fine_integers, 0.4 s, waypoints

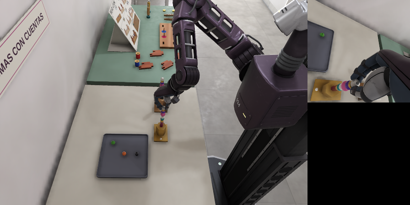R 395 -83 185, -12 9 -99, 80 -59 -15, 7, tips 9 28 104, 20 47 105, 8 50 106, -9 36 47, -18 35 43. Base. Camera 501 466 832, -8 -66 -74, -100 9 3
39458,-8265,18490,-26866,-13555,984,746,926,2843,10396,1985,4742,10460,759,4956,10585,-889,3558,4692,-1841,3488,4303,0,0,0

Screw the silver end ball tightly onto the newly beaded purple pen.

39469,-8262,18544,-27005,-13202,943,0,1695,4914,9512,1840,3981,10188,469,3463,9873,-910,3579,4653,-1786,3414,4291,-4,16,0
